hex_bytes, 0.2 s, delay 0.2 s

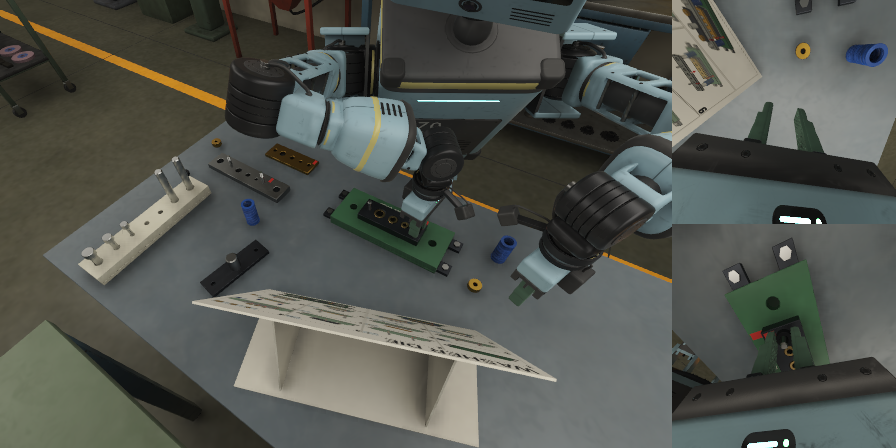R 169 595 447, 0 100 0, -64 0 -77, 20. L 306 519 254, 0 100 -1, 82 1 57, 31. Base. Camera 650, -1 79 61, 100 2 0

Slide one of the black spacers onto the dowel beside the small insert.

8017FF7F1800800800ADC800800800800800800B74800800800
